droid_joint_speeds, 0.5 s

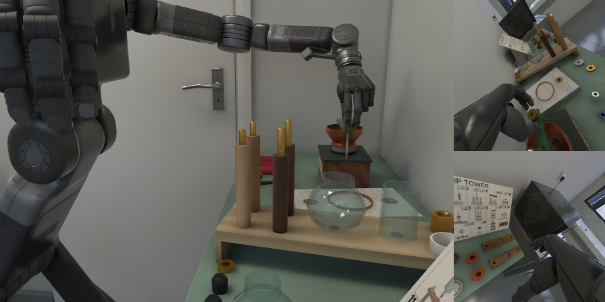R joints 116 102 -96 132 -120 105 -100, 288 -501 348, 0 0 -100, 50 -87 0, 96, tips 15 -12 123, 21 106 124, 4 106 125, -13 107 122, -28 104 102. L joints 75 33 -77 48 116 -73 -78, 588 218 187, 4 -4 -100, -11 99 -5, 34, tips 15 -22 124, 23 -71 125, 6 -71 125, -10 -40 66, -22 -39 59. Torso joints 372. Base. Camera 440 -759 377, -15 95 -26, 99 15 -3

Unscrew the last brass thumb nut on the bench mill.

[0.00, 0.00, 0.00, 0.00, 0.00, 0.00, 0.00, 0.00, 0.000, 0.000, 0.000, 0.000, 0.000, 0.000, 0.000, 0.000, 0.000, 0.000, 0.000, 0.000, 0.000, 0.000, 0.000, 0.03, 0.01, -0.10, 0.01, 0.08, 0.04, -0.02, 0.64, 0.000, 0.000, 0.000, 0.000, 0.000, 0.000, 0.000, 0.000, 0.000, 0.000, 0.000, 0.000, 0.000, 0.000, 0.000, 0.001, 0.000, 0.000, 0.000]
